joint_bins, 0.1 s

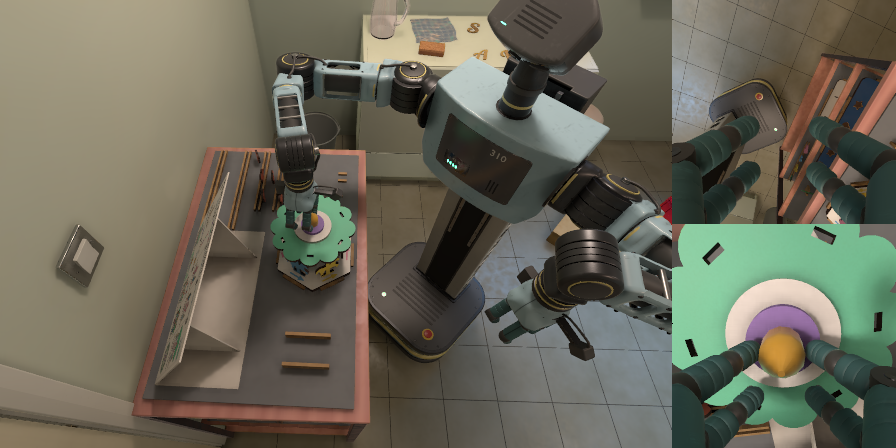R joints 88 58 -78 114 -87 100 -160, 433 -223 190, 0 0 -100, 81 58 0, 29, tips 18 -23 131, 19 22 131, -19 23 131, -19 -23 131. L joints 116 68 -85 122 -65 109 34, 359 250 307, 0 0 -100, 91 -41 0, 33, tips 19 25 131, 19 -25 131, -19 -25 131, -19 25 131. Torso joints 731. Base. Camera 717 186 936, -37 -39 -84, -72 69 0

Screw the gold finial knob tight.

128 130 128 130 128 128 160 52 128 125 127 128 128 128 128 127 129 128 129 129 128 128 128 128 128 128 128 76 128 128 128 128 128 128 128 128 128 128 128 128 128 128 128 128
